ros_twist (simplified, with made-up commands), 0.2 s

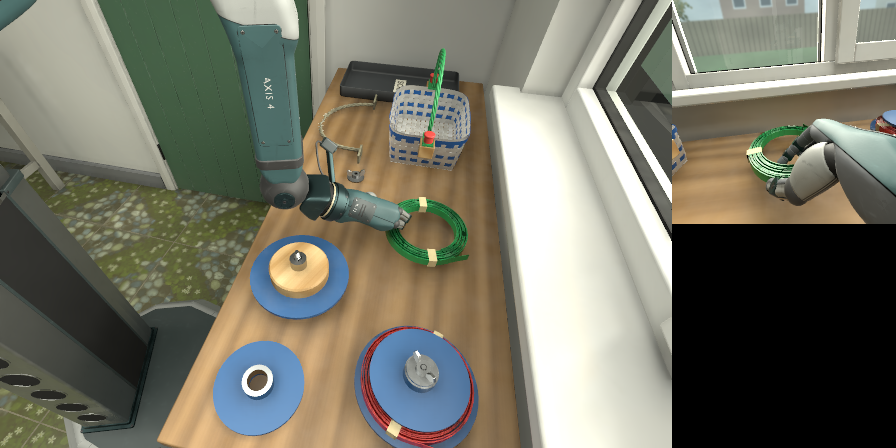R 638 30 56, 54 50 -68, 73 -68 7, 10, tips 15 29 124, 16 64 125, 7 44 68. Camera 471 -427 552, 8 66 -75, 99 -10 1

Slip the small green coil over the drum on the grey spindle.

twist: {linear: {x: -0.104, y: -0.030, z: 0.195}, angular: {x: 0.05, y: 0.07, z: -0.10}}
gripper: {position: 0.000}
thumb: {thumb_x: 0.000, thumb_y: 0.017, thumb_z: -0.009}
index: {index_x: 0.001, index_y: -0.015, index_z: -0.008}
middle: {middle_x: 0.000, middle_y: 0.000, middle_z: -0.009}
